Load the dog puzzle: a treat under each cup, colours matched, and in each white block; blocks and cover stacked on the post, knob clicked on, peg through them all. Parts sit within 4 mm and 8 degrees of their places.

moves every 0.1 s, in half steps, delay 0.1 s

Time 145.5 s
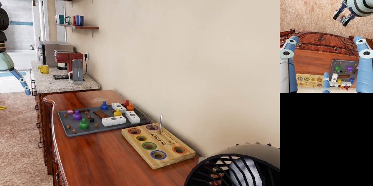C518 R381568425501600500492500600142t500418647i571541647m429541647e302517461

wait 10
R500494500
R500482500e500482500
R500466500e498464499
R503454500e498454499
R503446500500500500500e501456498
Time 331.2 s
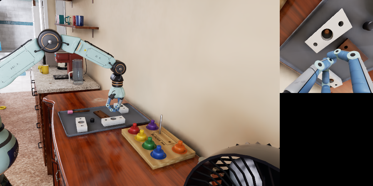C518 R473620526500600500425500566015t500520638i512505628m487504627e398527495

Rt500489505i501504490m499503491
Rt500494502i503502497m498502497
Rt500496501i502501496m499501498
R497500490
R493500470
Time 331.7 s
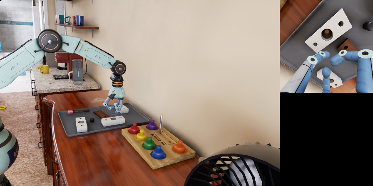C518 R473620526500600500425500566009t500501646i516509609m484509609e398527495

R487498450
R484500438
R486506445
R491518466
R497520488
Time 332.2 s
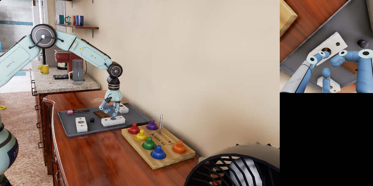C518 R469621512501600500425500566009t500500646i516509608m484509608e395522489

R500516497
hold
R499502504
R501502508t500499501
R503502510
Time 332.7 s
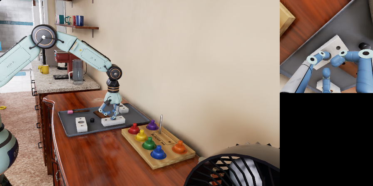C518 R469623512500600500425500566010t500501646i516509608m484509608e396522489

R502500507t500498501
R502500507
R501500506
R500496503t500498501
R502490507
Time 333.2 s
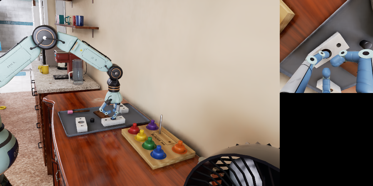C518 R470623514500600500425500566009t500500647i516509608m484509608e396523490

R504484515t500499500
R506484529t500501500
R511490546
R510496547
R508498536
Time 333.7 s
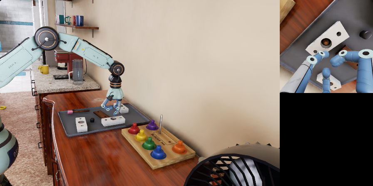C518 R471620522500600500425500566009t500500647i516509608m484509608e396524493

R506498519
R501500508
hold
R500500500
hold
R504496508500504500500
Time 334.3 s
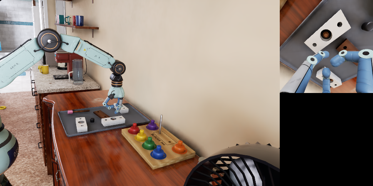C518 R472620525500600500425500566009t500500647i516509608m484509608e397526495

R508488526500514500500
R512486541500530500500
R514492551500548500500
R515498554500560500500
R513500550500566500500
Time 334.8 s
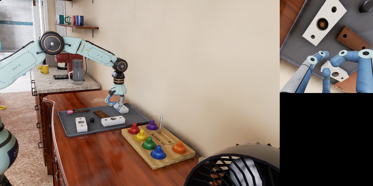C518 R474617533500600500441500581009t500500647i516509608m484509608e399530499

R512500547500568500500
R512500544501566498500
R512502544501566498500
R512502547500566500500
R516502549500564500500
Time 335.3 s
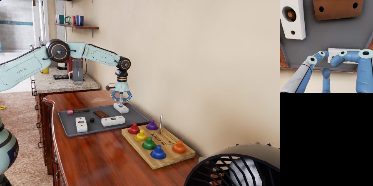C518 R478617546501600500501500600009t500500647i516509608m484509608e403540506

R515504554501564498500
R513508550501552498500
R510514537500532500500
R506514522500514500500
hold
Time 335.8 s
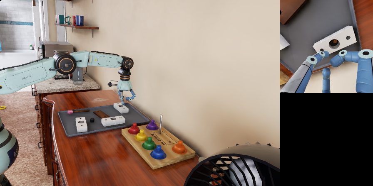C518 R481619559501600500549500587009t500500647i516509608m484509608e407557514

R500500500
hold
hold
R479500514
R458502526
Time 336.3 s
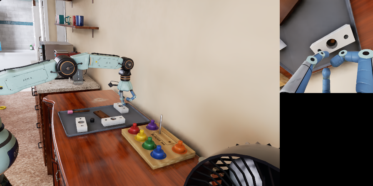C518 R482619560501600500550499587009t500500647i516509608m484509608e407559515

R459510524
R474520515
R490518507502502501500
R499510502
R503504500500500500500
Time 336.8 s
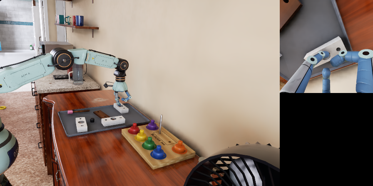C518 R474623565501600500550499586009t500500647i516509608m484509608e402550516

R504504498t500499500
R507504498
R510502497
R508502499t500498501
R507500498
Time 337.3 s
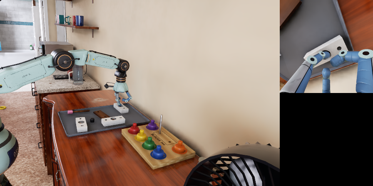C518 R475623565501600500550499586010t500501646i517509608m484509608e403552516

R504498498t500497501
R504494498
R512486491t500499501
R521480486t500501500
R524486481
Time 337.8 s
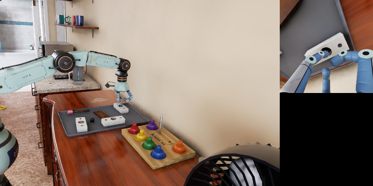C518 R477621564501600500550499586010t500499647i517509608m484509608e404554516

R523492482
R514498491
R505500496
hold
hold
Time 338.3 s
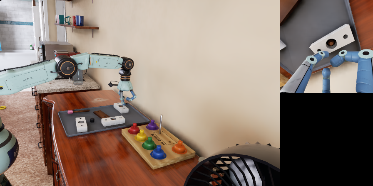C518 R482619560501600500550499586009t500500647i517509608m484509608e407559515

R490492483500504500500
R478486463500508500500
R461486438500520500500
R447492420500530500500
R438496406500542500500
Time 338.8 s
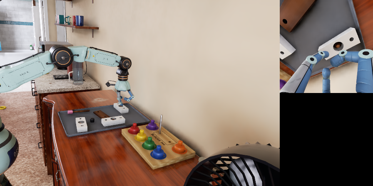C518 R477618553501600500557499582009t500500647i517509608m484509608e403542509

R432498394499552502500
R427500390500558503500
R429500392500562503500
R429500392498564503500
R430500393498562503500
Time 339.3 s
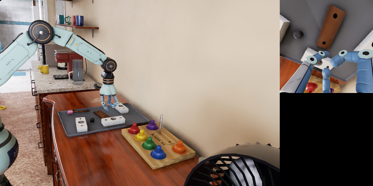C518 R459617524502600501589498545009t500500647i517509608m484509608e388516493

R429500392498560503500
R429500392498556503500
R438502403499544502500
R448504419499532502500
R463510442499520502500
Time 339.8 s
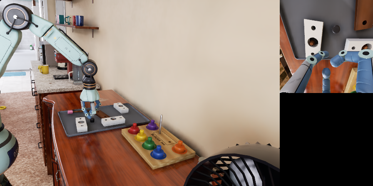C518 R440617496501600501600499494009t500500647i517509608m484509608e373503479

R476514465499510502500
R489512484
hold
hold
R500500500
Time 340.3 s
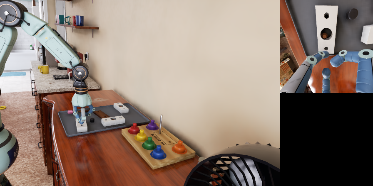C518 R434620487500600500599500484009t500500647i517509608m484509608e370501476

hold
R494500511
R485500526
R480502537
R476506542
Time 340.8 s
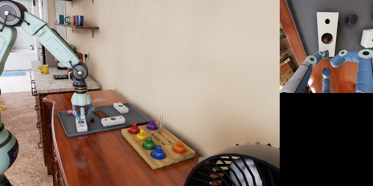C518 R432620491500600500599500484009t500500647i517509608m484509608e369501477

R482512531
R491518516
R499516504
R502510501
R500504503
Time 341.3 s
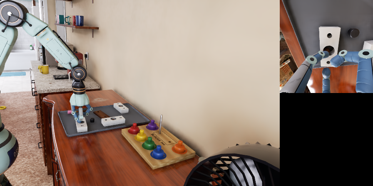C518 R429623496500600500599500484009t500500647i517509608m484509608e369501480

R501502506
R502502507
R504502505
R504500505
R502500507
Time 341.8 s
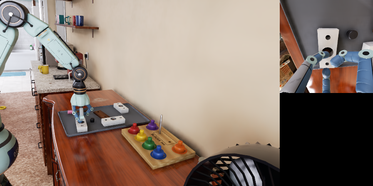C518 R430624497500600500599500484009t500501646i517509608m484509608e370502480

R501498506
R502494501
R503488492
R506482482
R512486467
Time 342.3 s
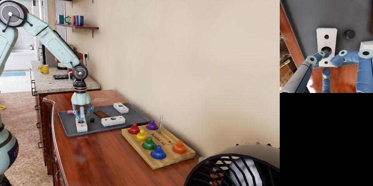C518 R431622497500600500599500484009t500500647i517509608m484509608e369502480

R516494455
R516498459
R510498470
R505498484
hold
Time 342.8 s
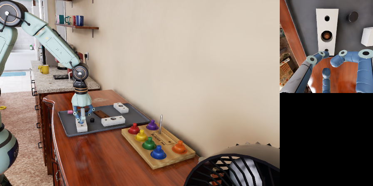C518 R434620488500600501599500484009t500500647i517509608m484509608e370501477

hold
R500490503
R503476510
R509466532500504500500
R517460558500510500500
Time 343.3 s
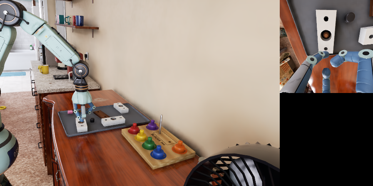C518 R434617489500600500599500484009t500500647i517509608m484509608e368501477

R525458584499518502500
R530458603499526502500
R533458612500530500500
R532458611501530498500
R527464598501526498500
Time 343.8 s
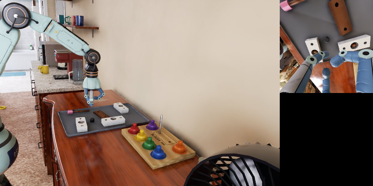C518 R442605515500600499593500463009t500500647i517509608m484509608e371503484

R523470582502520501500
R517478560502512501500
R511486538501506498500
R506492519
R501498506
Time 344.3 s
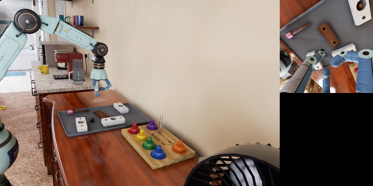C518 R447598532500600500587500451009t500500647i517509608m484509608e376507492

hold
hold
hold
Rt500488504i503502511m497502511
Rt500461509i517510531m482510531
Rt500437504i540523537m460523537
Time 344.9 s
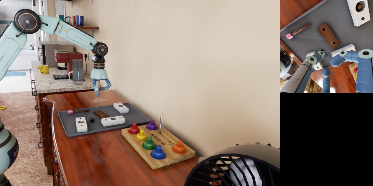C518 R447598532500600500587500451011t500497648i517509611m483510611e376508492

Rt500441498i548528525m452528525
Rt500456491i534520508m466520508
Ri519511499m481511499
hold
hold
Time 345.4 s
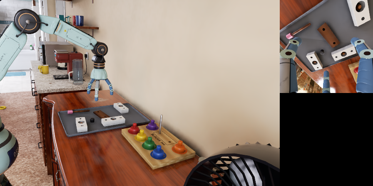C518 R447598532500600500587500451140t500421648i567539647m433539648e376508492

Rt500499500
R501500498
hold
R501500498 B500500501
R501500498 B500500502
R502500497500502500500 B500500502
R502500497 B499499502
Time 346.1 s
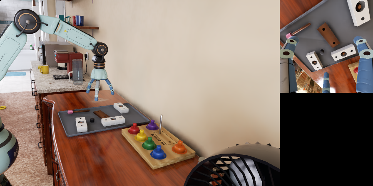C518 R447598532500600500587500451142t500418647i571541647m429541647e376508492

R502500497 B499499503
R504500495 B500500503
R506500495500502500500 B500500504
R505500496 B499500504
R504500495500502500500 B499500504
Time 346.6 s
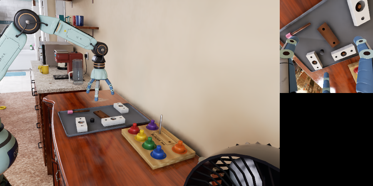C518 R447598532500600500587500451142t500418647i571541647m429541647e376508492

R503500492500502500500 B499499505
R506500492500502500500 B499499506
R509500492500502500500 B499500506
R509500492500502500500 B499500506
R506500492500502500500 B499499506
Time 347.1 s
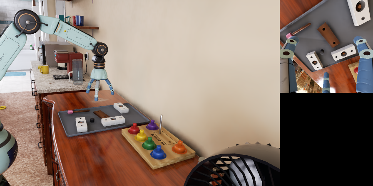C518 R447598532500600500587500451142t500418647i571541647m429541647e376508492

R506500492500504500500 B499499507
R507500490 B499499507
R509500492500502500500 B499499508
R510500490500504500500 B499499508
R510500487500504500500 B499500508
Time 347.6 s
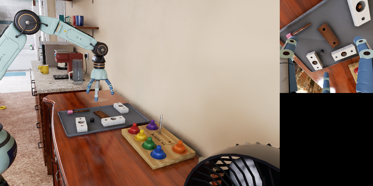C518 R447598532500600500587500451142t500418647i571541647m429541647e376508492

R510500487500504500500 B499500509
R508500489 B499499510
R511500488500504500500 B498499510
R512500487500504500500 B498499510
R511500486500504500500 B498499510
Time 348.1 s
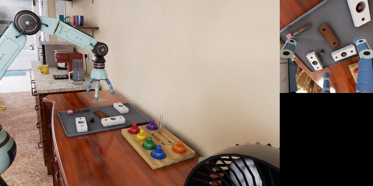C518 R447598532500600500587500451142t500418647i571541647m429541647e376509492

R511500486500504500500 B499499511
R514500485500504500500 B499499511
R514500485500504500500 B498499512
R512500484500506500500 B498499512
R511500486 B498499512
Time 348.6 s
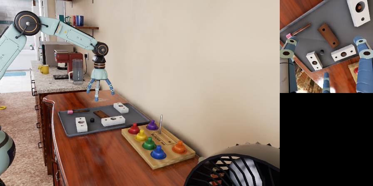C518 R447598532500600500587500451142t500418647i571541647m429541647e376509492

R514500485500504500500 B498499512
R516500482500506500500 B498498513
R514500481500506500500 B498498514
R514500481500506500500 B498499514
R516500482498506499500 B498499515
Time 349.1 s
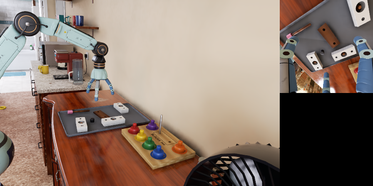C518 R447598532500600500587501451142t500418647i571541647m429541647e376510491

R515500484498506499500 B498499515
R516500482500506500500 B498499515
R517500478500506500500 B498499515
R517500478500506500500 B497498516
R517500480500506500500 B497498516
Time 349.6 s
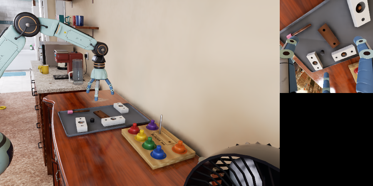C518 R446598533500600500587500451142t500418647i571541647m429541647e375511491

R518500479500506500500 B497498516
R518500479500506500500 B498499516
R517500480500506500500 B498499517
R518502479500506500500 B498498517
R518500476500506500500 B497498517
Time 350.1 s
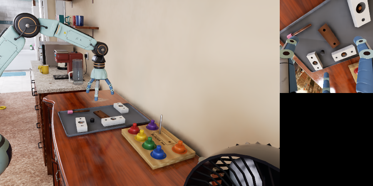C518 R446598533500600500587500451142t500418647i571541647m429541647e375512491

R519500474500506500500 B497498518
R521500476498508499500 B497498519
R520500477498508499500 B497499519
R520500477500508500500 B497499518
R521500476500508500500 B497498518
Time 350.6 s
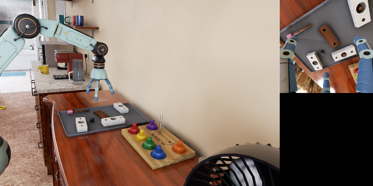C518 R446598533500600500587500451142t500418647i571541647m429541647e375513491

R521500476500506500500 B497498519
R522500474500506500500 B498498520
R521500476500508500500 B498498520
R521500476500508500500 B497498520
R522500474501508498500 B496498520
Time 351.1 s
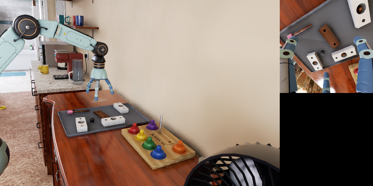C518 R446598534500600500588500452142t500418647i571541647m429541647e375514490

R522500471501508498500 B497498521
R522500471500508500500 B497498521
R524500475500508500500 B497498521
R525500474498508499500 B497498521
R523500472498508499500 B497498521
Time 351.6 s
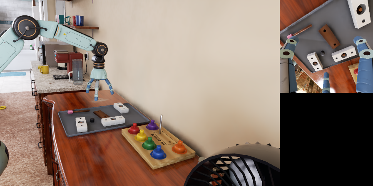C518 R446598534500600501588500452142t500418647i571541647m429541647e375514489

R523500472500510500500 B496498522
R523500472500510500500 B496498522
R523500470500508500500 B497498523
R526502469500508500500 B497498523
R526502472500508500500 B497498522
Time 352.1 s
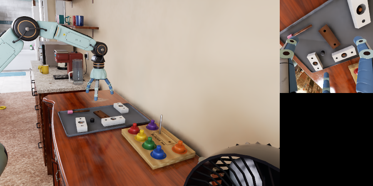C518 R446598534500600500588500452142t500418647i571541647m429541647e375515489

R524500471500508500500 B497498523
R524498471500510500500 B496498523
R526500469500510500500 B496498523
R526500469500508500500 B496498523
R526500469498508499500 B497498524
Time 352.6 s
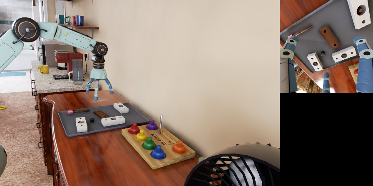C518 R445598534500600501588500452142t500418647i571541647m429541647e375516488

R524500471498510499500 B497498524
R527500470500510500500 B497498524
R526500469500510500500 B496497524
R527500468500510500500 B496497524
R527500468500508500500 B496498524
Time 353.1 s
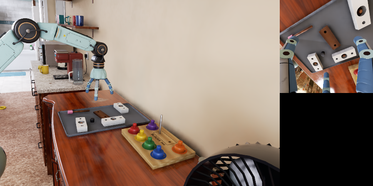C518 R445598535500600500588500452142t500418647i571541647m429541647e376517487

R526500469500508500500 B496498525
R524500471500510500500 B497498525
R527500468500510500500 B497498525
R528502469500510500500 B496498524
R528500469498510499500 B496497525
